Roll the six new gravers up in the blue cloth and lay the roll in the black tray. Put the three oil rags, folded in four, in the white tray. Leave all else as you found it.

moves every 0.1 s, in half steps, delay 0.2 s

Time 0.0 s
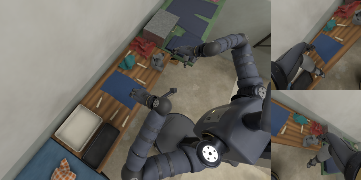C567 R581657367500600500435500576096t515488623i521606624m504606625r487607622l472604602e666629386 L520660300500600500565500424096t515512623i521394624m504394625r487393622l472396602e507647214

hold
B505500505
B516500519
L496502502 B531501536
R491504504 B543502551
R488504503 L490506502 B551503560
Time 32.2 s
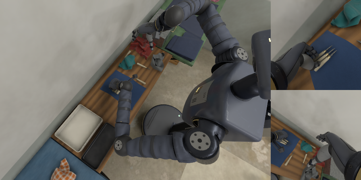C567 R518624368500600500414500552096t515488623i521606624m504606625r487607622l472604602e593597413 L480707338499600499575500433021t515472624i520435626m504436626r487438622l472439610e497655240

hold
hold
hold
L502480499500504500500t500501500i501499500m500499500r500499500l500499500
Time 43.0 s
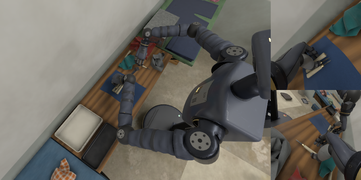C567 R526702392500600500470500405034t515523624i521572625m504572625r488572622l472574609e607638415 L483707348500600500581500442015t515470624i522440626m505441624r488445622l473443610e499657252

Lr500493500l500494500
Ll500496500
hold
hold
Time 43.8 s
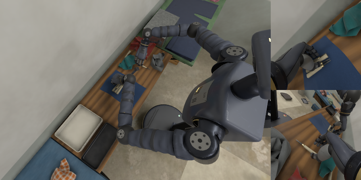C567 R526702393500600500470500405034t515523624i521572625m504572625r488572622l472574609e607638415 L483706348500600500581500442023t515472624i521434626m504434625r488434622l473432610e498656252

R500508500 L494462492t500502500i500498500m500498500r500498500l500498500
R499508498 L488470488
R501510497 L483478481500502500500t500502500i500498500m500498500r500498500l500498500
R502512499 L475480467500504500500t500502500
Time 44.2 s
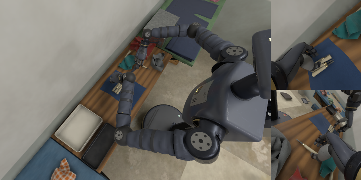C567 R526704392500600500470500405034t515523624i521572625m504572625r488572622l472574609e606639414 L481699346500600500581500442027t515474624i521432626m504432625r488432622l473430610e496653250

R500512500 L465480454500508500500t500502500i500498500m500498500r500498500l500498500
R500512500 L453484442500510500500
R500512500 L447484433500512500500t500502501i500498500m500498500r500498500l500498500e487470429
R499512498 L443484429500514500500t500502501
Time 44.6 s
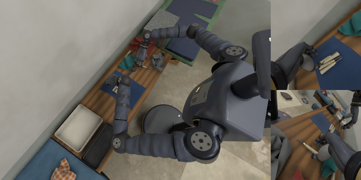C567 R526707393500600500470500405034t515523624i521572625m504572625r488572622l472574609e606640414 L474695336499600500578500437031t515476624i521430626m504430626r488430622l473428610e494650240

R499512498 L442486427500514500500t500502500i500498500m500498500r500498500l500498500
R500510500 L442488425499514498500
R501510502 L442490427499514498500t500502500i500498500m500498500r500498500l500498500
R501508502 L448490435500514500500t500502500
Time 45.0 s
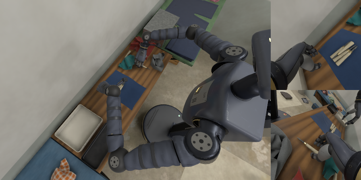C567 R526709392500600500470500405034t515523624i521572625m504572625r488572622l472574609e605641413 L461692320500600499571500429035t515478625i521428626m504428626r488428622l473426610e493643223

R500508500 L456492443500512500500t500503500i500498500m500498500r500498500l500498499
L463494455500508500500
R502504499 L472498466500506500500
L486500482l500499500
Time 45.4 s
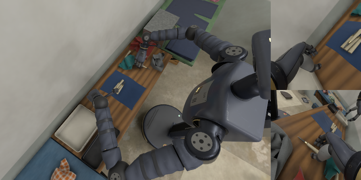C567 R526711392500600500470500405034t515523624i521572625m504572625r488572622l472574609e605642413 L451690307500600500564500423040t515481625i521426626m504426626r488426622l473424609e495639213

L498500494
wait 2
Rt500504500i500497500m500496500r500496500l500496500 L500500500
Rt500505500i500496500r500495500l500495500
Rm500495500r500495500l500495500
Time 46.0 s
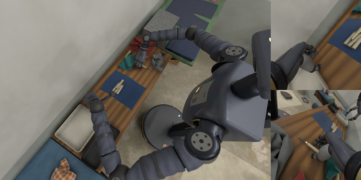C567 R527711392500600500470500405034t515523624i521572625m504572625r488572622l472574609e605642413 L449690305500600500563500422040t515481624i521425626m504426626r487425622l472423609e495638211

Rt500504500i500496500m500495500r500495500l500495500
Rt500504500i500496500m500495500r500495500l500495500
Rt500504500i500496500m500495500r500495500l500495500
Rt500504500i500496500m500495500r500495500l500495500
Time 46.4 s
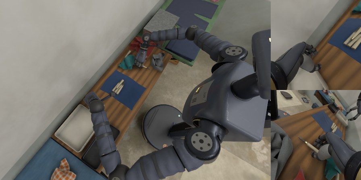C567 R526711392500600500470500405022t515529624i521567625m504565625r488566622l472567609e605642413 L449690305500600500563500422040t515481624i521425626m504426626r487425622l472423609e495638212

Rt500504500i500496500m500495500r500495500l500495500
Rt499504500i500496500m500495500r500495500l501495500
Rt499504500i500496500m500495500r500495500l501494500
Rt499500500i500496500m500500499r500495500l500495500
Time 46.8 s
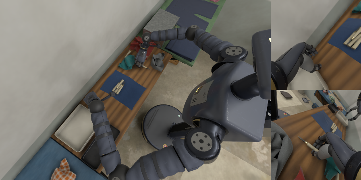C567 R526711392500600500470500405013t516533624i521562625m504559625r488559622l472561609e605642413 L449690305500600500563500422040t515481624i521425626m504426626r487425622l472423609e495638212

Rt500504498i500499499m500499499r500497500l500498500
Rt501509497i500498499m500498499
Rt501514495i500496498m500497499
R500500500t501512497
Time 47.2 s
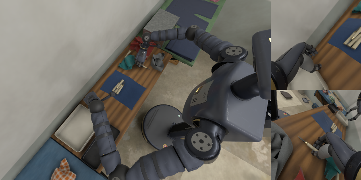C567 R526711392500600500470500405011t515533624i521560625m504558625r488555622l472556609e605642413 L449690305500600500563500422040t515481624i521425626m504426626r487425622l472423609e495638212

Rr500498499
Rt500510497i500494498m500496498
hold
hold
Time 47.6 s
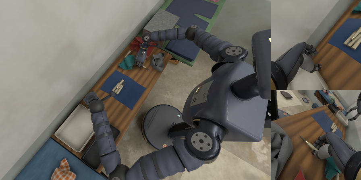C567 R526711392500600500470500405009t516535624i521561625m504558625r488555622l473557609e605642413 L449690305500600500563500422040t515481624i521425626m504426626r487425622l472423609e495638212

R499486498
R499472498500504500500e506482508
R499462498501508502500
R498460496500508500500
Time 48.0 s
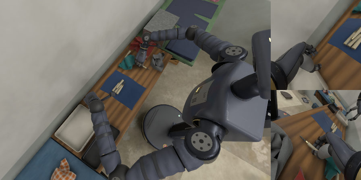C567 R526708392500600500468500405009t516535624i521560625m504558625r488555622l473557609e606640414 L449690305500600500563500422040t515481624i521425626m504426626r487425622l472423609e495638212

R498462494500510500500
R495468493500512500500
R494478492498512501500
R494488492498514501500
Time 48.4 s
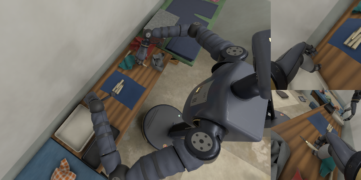C567 R526701391500600500462500407009t516535624i521560625m503558625r488555622l473557609e609637416 L449690305500600500563500422040t515481624i521425626m504426626r487425622l472423609e495638212

R493496488500516500500
R488498483500520500500
R484498478500522500500
R481498476500524500500
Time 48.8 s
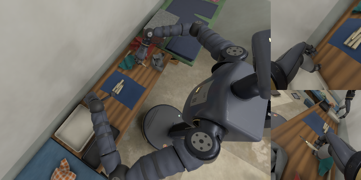C567 R524699389500600500452500413009t516535624i521560625m503558625r488555622l473557609e610636416 L449690305500600500563500422040t515481624i521425626m504426626r487425622l472423609e495638212

R479496472500526500500t499510497m501497499e496492502
R478498470500530500500e494490502
R476498469500532500500 Le497494499
R472498466500532500500
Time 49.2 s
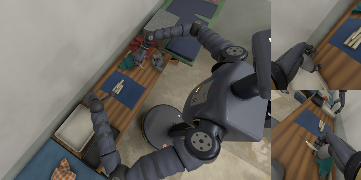C567 R520698383500600500435500424009t516535624i521560625m504558625r488555622l473557609e609635416 L449690305500600500563500422040t515481624i521425626m504426626r487425622l472423609e495638212

R472498464500532500500
R471498462501534502500
R470498461501536502500
R470498461500536500500
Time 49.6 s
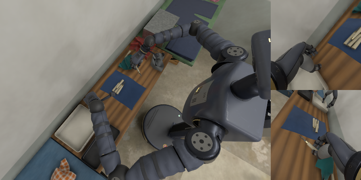C567 R514698376501600500418500442009t516535624i521560625m504558625r488555622l473557609e605635415 L449690305500600500563500422040t515481624i521425626m504426626r487425622l472423609e495637211

R470500461498536501500
R468500461498536501500
R468498461500534500500
R468498461500534500500e457514477
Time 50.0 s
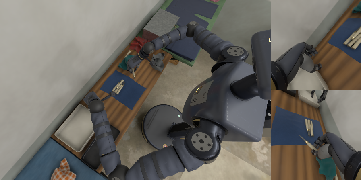C567 R507698367500600500406500467009t516535624i521560625m504558625r488555622l473557609e598638412 L449690305500600500563500422040t515481624i521425626m504426626r487425622l472423609e495637211

R469498463500534500500
R472498464500532500500
R473500468500530500500
R474498470501528502500
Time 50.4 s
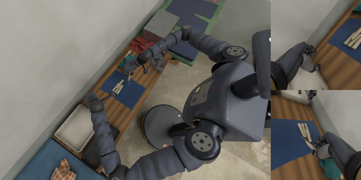C567 R500698358500600500400500492009t516535624i521560625m504558625r488555622l473557609e589642406 L449690305500600500563500422040t515481624i521425626m504426626r487425622l472423609e495637211

R477500471501526502500t498510497m500496498
R478500475500524500500
R482498477500520500500
R485500480500516500500
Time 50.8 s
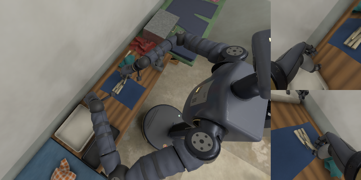C567 R494698352500600500401500513009t516535624i521560625m504558625r488555622l473557609e581646400 L449690305500600500563500422040t515481624i521425626m504426626r487425622l472423609e495637211

R487502486502514499500
R488506488502512499500
R491514489500510500500
R491520489500510500500
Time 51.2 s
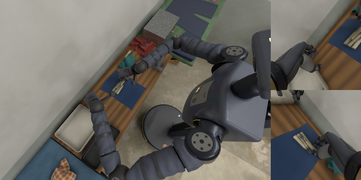C567 R491698348500600500403500526009t515535624i521560625m504558625r487555622l473557609e576647394 L449690305500600500563500422040t515481624i521425626m504426626r487425622l472423609e495637211

R491524493500510500500e487508484
R492524492500508500500
R494520496
R497516497500502500500
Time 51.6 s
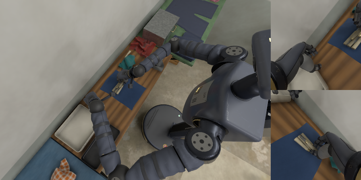C567 R489703346500600500406500533009t515535624i521560625m504558625r487555622l473557609e573650391 L449690305500600500563500422040t515481624i521425626m504426626r487425622l472423609e495637211

R499508498
hold
R500500500
hold
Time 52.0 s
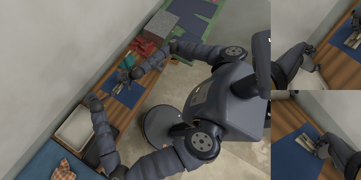C567 R488705345500600500406500534009t515535624i521560625m504558625r487555622l473557609e573651390 L449690305500600500563500422040t515481624i521425626m504426626r487425622l472423609e495637211

Rt499508498i500496499m500497499
Rt500503500i500499500m500499500r500499500
Rt500499500i500501500m500501500r500501500l500501500
Rt500498500i500502500m500502500r500502500l500503500
Rt500497500i500503500m500504500r500504500l500504500
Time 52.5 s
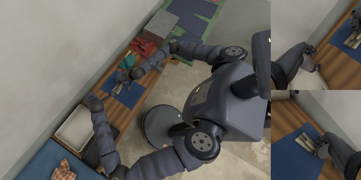C567 R488705345500600500406500534011t516534625i521561625m504558625r487555622l473557609e573651390 L449690305500600500563500422040t515481624i521425626m504426626r487425622l472423609e495637211

Rt500496500i500505500m500505500r500505500l500505500
Ri500503500m500505500r500508500l500507500
Ri500501500r500508500l500507500
Rr500505500
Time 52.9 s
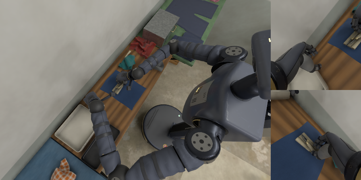C567 R488705345500600500406500534019t516530625i521565625m504563625r487559622l472561609e573651390 L449690305500600500563500422040t515481624i521425626m504426626r487425622l472423609e495637211

hold
Rl500501500
Rt499499500
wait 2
R501484502500502500500i500501500m500501500r500501500l500501500
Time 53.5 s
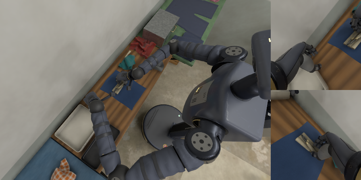C567 R488705345500600500406500534022t515528625i521565625m504565625r487566622l472568609e573651390 L449690305500600500563500422040t515481624i521425626m504426626r487425622l472423609e495637211

R502468504t500499500i500502500m500502500r500502500
R502460506500502500500l500501500
R504462509500502500500t500499500l500501500
R504472515500502500500
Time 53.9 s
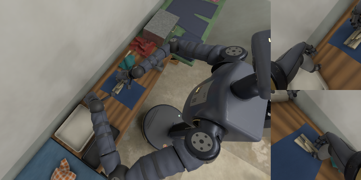C567 R488700346500600500407500536024t515528625i521567625m504567625r487567622l472569609e573649391 L449690305500600500563500422040t515481624i521425626m504426626r487425622l472423609e495637211

R506484524500502500500t500499500l500501500
R508490540500504500500e517486523
R509492557
R511492571501502502500
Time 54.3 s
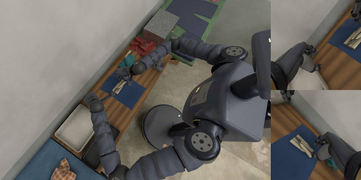C567 R489695351500600500407500538025t515527625i521567625m504567625r487568622l472569609e575646395 L449690305500600500563500422040t515481624i521425626m504426626r487425622l472423609e495637211

R513492581501504502500i500501500m500501500r500501500l500501500
R513494592
R514494598501504502500t500499500e547480539
R515496600501504502500
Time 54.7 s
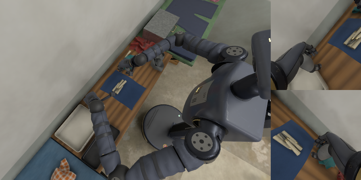C567 R492694370499600500408499540026t515527625i521568625m504568625r487568622l472570609e584644403 L449690305500600500563500422040t515481624i521425626m504426626r487425622l472423609e495637211

R514496603501504502500
R514496603
R513496597500502500500m500501500l500501500
R511496591501504502500e529482518
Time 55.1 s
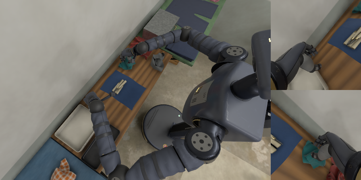C567 R495693392498600501409498542027t514526625i521568625m504568625r487569622l472570609e594640410 L449690305500600500563500422040t515481624i521425626m504426626r487425622l472423609e495637211

R509496581
R508498569
R507500556t501499500i500501500r500501500
R502502540501502502500
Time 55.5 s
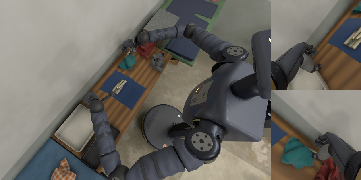C567 R496692410497600501410497544028t514526625i521568625m504569625r487569622l472571609e600637413 L449690305500600500563500422040t515481624i521425626m504426626r487425622l472423609e495637211

R500506526
R499518518
R497530514
R498540510
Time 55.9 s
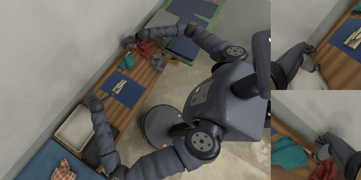C567 R497694418496600501410496544029t515525625i521569625m504569625r487569622l472571609e600637413 L449690305500600500563500422040t515481624i521425626m504426626r487425622l472423609e495637211

R499542509
R501536506
R500526504
R501514502
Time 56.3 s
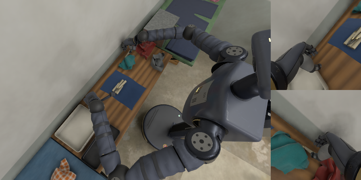C567 R496703420497600501410496544029t515525625i521569625m504569625r487569622l472571609e599641411 L449690305500600500563500422040t515481624i521425626m504426626r487425622l472423609e495637211

hold
R500500500
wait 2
R500506500
R500516500
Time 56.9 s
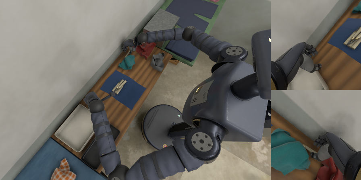C567 R496705420496600501410496544029t515525625i521569625m504569625r487569622l472571609e599642411 L449690305500600500563500422040t515481624i521425626m504426626r487425622l472423609e495637211

R500522500
R500524500
R500522500e495500498
R500516500e495500498
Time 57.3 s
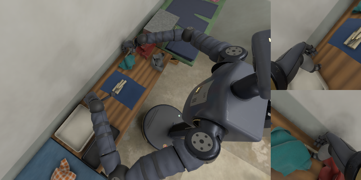C567 R496709420496600501410496544029t515525625i521569625m504569625r487569622l472571609e599644410 L449690305500600500563500422040t515481624i521425626m504426626r487425622l472423609e495637211

R500508500
hold
hold
Rt500505500i500497500m500496500r500495500l500496500
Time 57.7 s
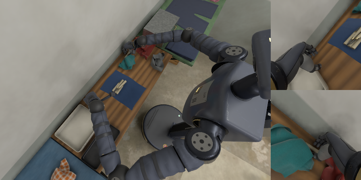C567 R496711420496600501410496544029t515525625i521569625m504569625r487569622l472571609e598644410 L449690305500600500563500422040t515481624i521425626m504426626r487425622l472423609e495637211

Rt500506500i500496500m500495500r500494500l500495500
Rt500506500i500496500m500495500r500494500l500495500
Rt500505500i500496500m500495500r500494500l500495500
Rt500505500i500496500m500495500r500494500l500494500
Rt499505500i500496500m500495500r500494500l500494500
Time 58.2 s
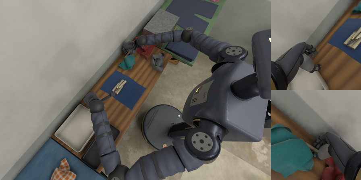C567 R496711420496600501410496544019t515531625i521565625m504564625r487563622l472566609e598644410 L449690305500600500563500422040t515481624i521425626m504426626r487425622l472423609e495637211

Rt499505500i500495500m500495500r500494500l501494500
Rt500501500i500495500m500499500r500494499l501494500
Rt500504499i500499500r500498499l500497500
Rt500509497i500499499m500499499r500499499
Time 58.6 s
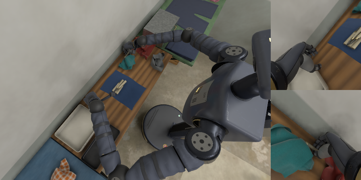C567 R496711420496600501410496544011t515534625i521560626m504559626r487557622l472559609e598644410 L449690305500600500563500422040t515481624i521425626m504426626r487425622l472423609e495637211

Rt501514495i499497498m500497498
Rt500514495i499494497
Rt500512496
Ri500492498m500496499r501498499
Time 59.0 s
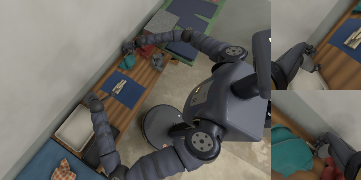C567 R496711420496600501410496544009t516536624i521562625m504559625r487556622l472556609e598644410 L449690305500600500563500422040t515481624i521425626m504426626r487425622l472423609e495637211

hold
hold
hold
R500484500t499511496m501496498r500499500
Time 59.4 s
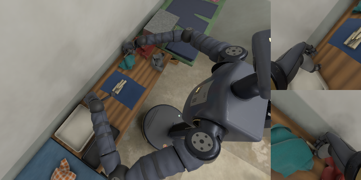C567 R496711420496600501410496544009t516536624i521561625m503559625r488556621l472556609e598644410 L449690305500600500563500422040t515481624i521425626m504426626r487425622l472423609e495637211

R500468500
R500454500
R499450498
R499450498
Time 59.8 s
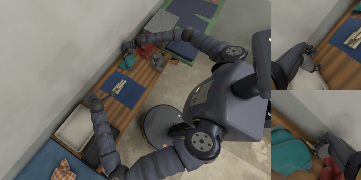C567 R496707420496600501410496544009t516536624i521561625m504559625r488556622l472556609e599642411 L449690305500600500563500422040t515481624i521425626m504426626r487425622l472423609e495637211

R499456498
R498468496
R499482492
R497492482
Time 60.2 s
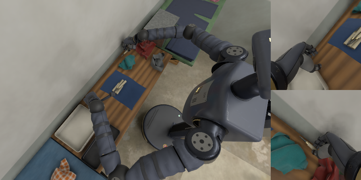C567 R496696420496600501410496544009t516536624i521561625m504558625r488556622l472556609e600638413 L449690305500600500563500422040t515481624i521425626m504426626r487425622l472423609e495637211

R495496467
R492498447499498498500e488500497
R491500434e484502494
R488498420500496500500e480508489
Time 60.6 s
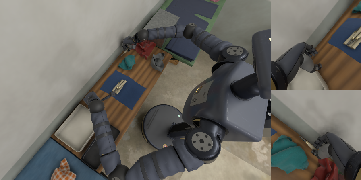C567 R495695414496600501410496544009t516536624i521561625m504558625r488556622l472556609e598638412 L449690305500600500563500422040t515481624i521425626m504426626r487425622l472423609e495637211

R487500410e474510485
R489500403500498500500
R486500397500496500500
R486500395
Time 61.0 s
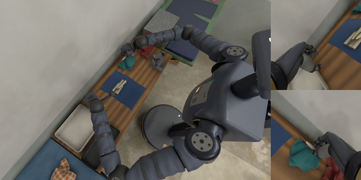C567 R493695395497600501409497542009t516536624i521561625m504558625r488556622l472556609e593641409 L449690305500600500563500422040t515481624i521425626m504426626r487425622l472423609e495637211

R486498395500498500500
R487498399500496500500e454510468
R488500407e454506468
R489498418500498500500
